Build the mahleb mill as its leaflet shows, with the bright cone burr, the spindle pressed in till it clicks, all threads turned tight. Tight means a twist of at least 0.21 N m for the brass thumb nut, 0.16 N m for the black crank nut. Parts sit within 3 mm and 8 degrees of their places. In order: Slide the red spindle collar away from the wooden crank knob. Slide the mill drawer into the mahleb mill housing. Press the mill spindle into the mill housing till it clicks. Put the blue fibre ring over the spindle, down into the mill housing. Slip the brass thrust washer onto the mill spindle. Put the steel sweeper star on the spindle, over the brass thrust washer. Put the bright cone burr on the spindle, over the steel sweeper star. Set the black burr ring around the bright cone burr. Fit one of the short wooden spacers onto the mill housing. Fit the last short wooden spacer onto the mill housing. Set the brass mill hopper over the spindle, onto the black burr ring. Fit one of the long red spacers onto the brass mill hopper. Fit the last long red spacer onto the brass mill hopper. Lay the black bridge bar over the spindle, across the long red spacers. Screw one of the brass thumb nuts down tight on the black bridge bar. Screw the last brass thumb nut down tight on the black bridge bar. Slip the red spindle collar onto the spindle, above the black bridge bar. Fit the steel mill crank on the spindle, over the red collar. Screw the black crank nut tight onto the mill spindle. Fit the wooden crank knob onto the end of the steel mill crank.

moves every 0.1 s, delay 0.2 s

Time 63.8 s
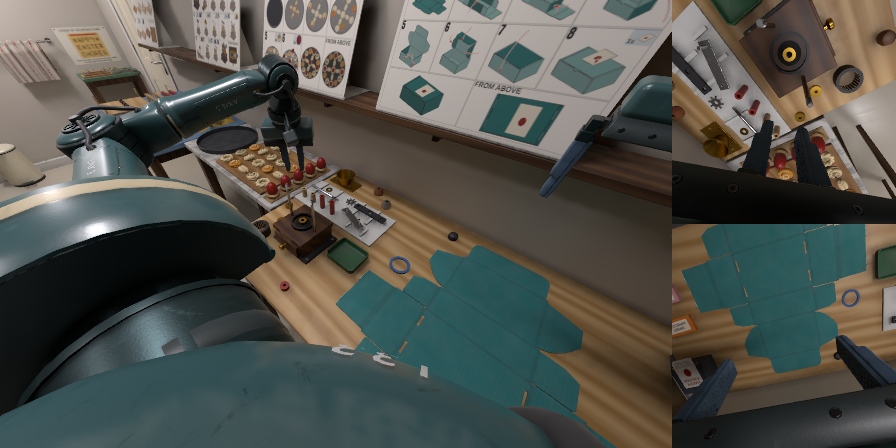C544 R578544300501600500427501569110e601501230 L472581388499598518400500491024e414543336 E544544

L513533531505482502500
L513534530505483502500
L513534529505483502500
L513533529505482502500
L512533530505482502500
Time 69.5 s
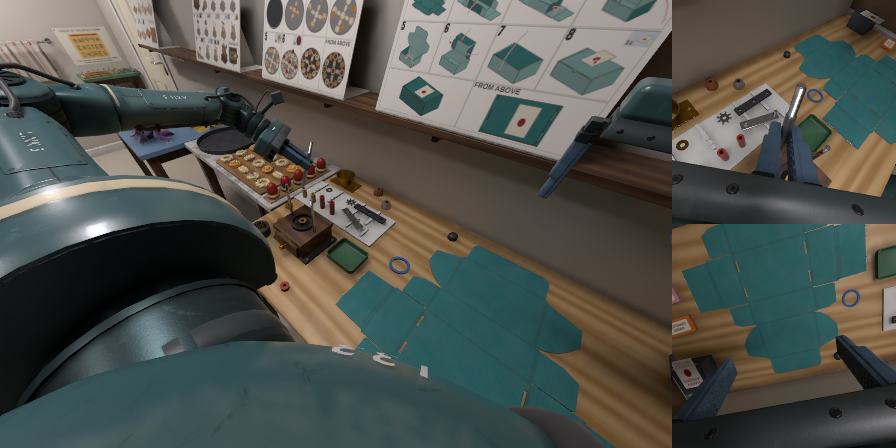C544 R578544300501600500427501569110e601501230 L479577378583556495493501400009e399522318 E544544

L487527481499493487500
L491520487499495492500
L496510493500498496500
L499503497
hold
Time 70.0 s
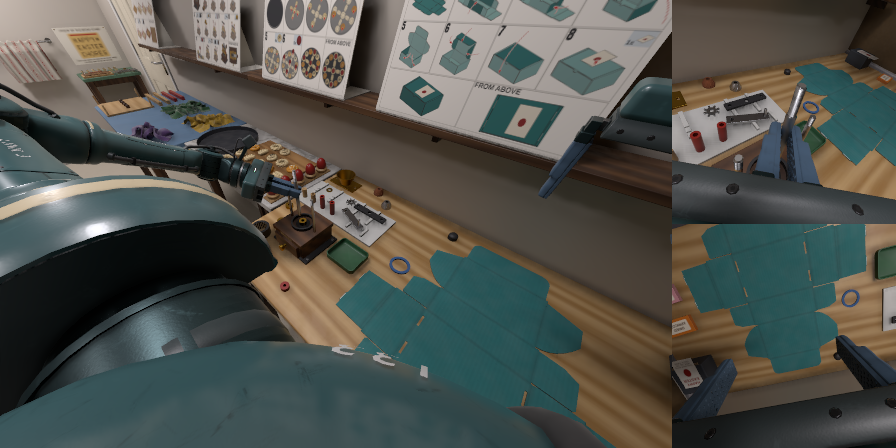C544 R578544300501600500427501569110e601501230 L473589369592538504504500400009e395524313 E544544

L500500500
L500501500
L503506501
L505511502
L505512502
L502510502
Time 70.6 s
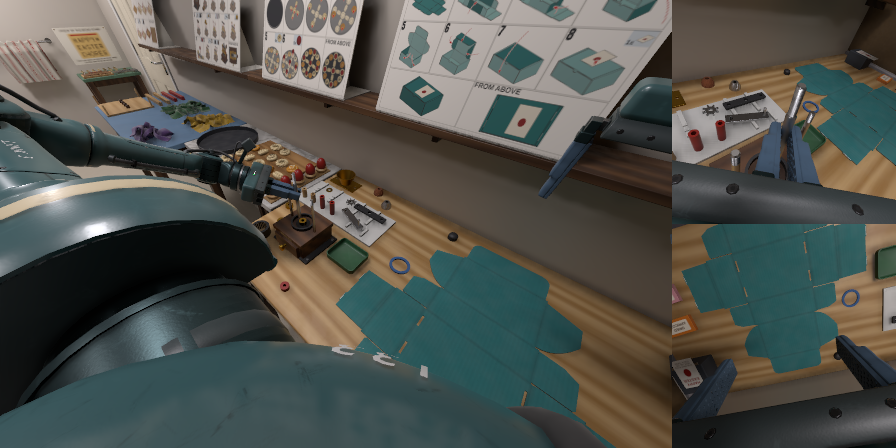C544 R578544300501600500427501569110e601501230 L474590369592538503503500400009e395525314 E544544

L500509500
L500508500
L500506499
hold
hold
